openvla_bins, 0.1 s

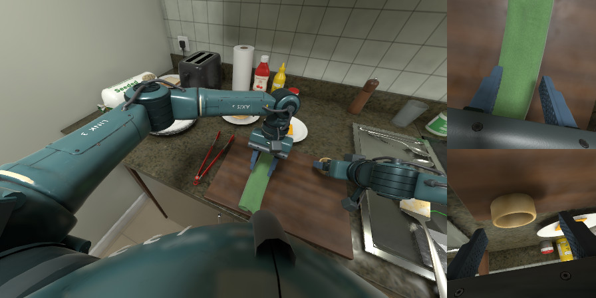R 354 57 520, 11 -2 99, -99 -13 10, 88. L 119 61 502, -12 83 55, -89 -33 30, 46. Base. Camera 489, 0 -68 -73

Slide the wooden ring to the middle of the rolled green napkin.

128 128 128 128 128 128 204 129 126 130 125 127 129 106 128 128 128
